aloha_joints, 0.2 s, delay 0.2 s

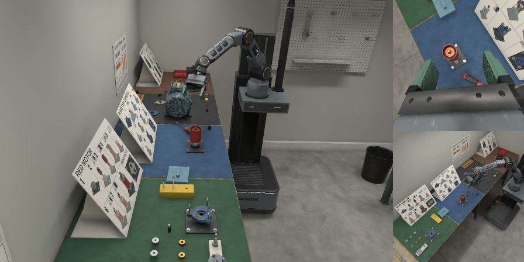R joints 47 34 82 45 29 118, 550 -424 267, 69 -23 -68, -31 -95 0, 84. Torso joints 506. Base. Camera 2109 -397 840, -89 0 -45, -2 100 4
[0.814, 0.593, 1.423, 0.792, 0.506, 2.060, 0.90, 0.506, 0.000, 0.000, 0.000]

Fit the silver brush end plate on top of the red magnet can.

[0.987, 0.509, 1.529, 0.857, 0.554, 1.929, 0.90, 0.506, 0.000, 0.000, 0.000]
